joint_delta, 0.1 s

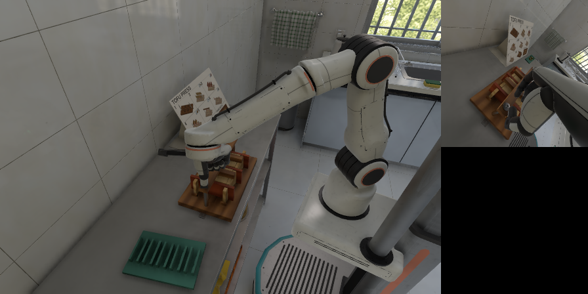R joints -43 13 106 -63 92 94, 496 227 167, 0 0 -100, 41 -91 0, 16, tips 24 40 154, 24 93 156, 9 62 105, -14 57 94, -31 56 84. Torso joints 499. Base. Camera 137 736 799, 40 -67 -63, -86 -51 0

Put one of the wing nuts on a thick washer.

R530470532498465478499t500501500i500498499m500500501r500501500l501499500 B500500500
